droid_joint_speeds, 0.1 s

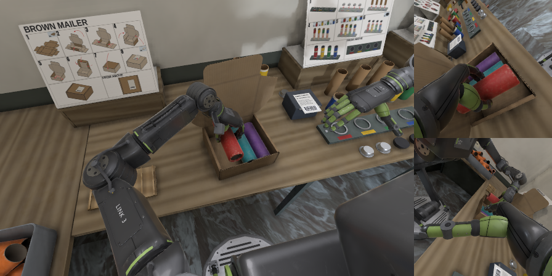R joints 69 78 -58 97 134 -89 -73, 373 -322 205, -3 20 -98, -9 98 20, 96, tips 106 -16 70, 22 113 121, 4 117 123, -13 115 119, -30 108 100. L joints 77 30 -74 94 91 -72 -24, 468 29 122, -1 11 -99, -9 99 11, 49, tips 15 -14 125, 24 -78 126, 6 -78 125, -10 -43 56, -22 -41 51. Torso joints 382. Base. Camera 82 173 686, 58 -10 -81, -21 -98 -3

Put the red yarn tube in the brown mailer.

[0.00, -0.01, 0.00, 0.00, 0.00, 0.00, 0.01, 0.00, 0.000, 0.000, 0.000, 0.000, 0.000, 0.000, 0.000, 0.000, 0.000, 0.000, 0.000, 0.000, 0.000, 0.000, 0.000, -0.32, -0.03, -0.11, -0.13, -0.23, 0.25, -0.19, 0.64, 0.000, 0.000, 0.000, 0.000, 0.000, 0.000, 0.000, 0.000, 0.000, 0.000, 0.000, 0.000, 0.000, 0.000, 0.000, 0.000, 0.000, 0.000, 0.00]
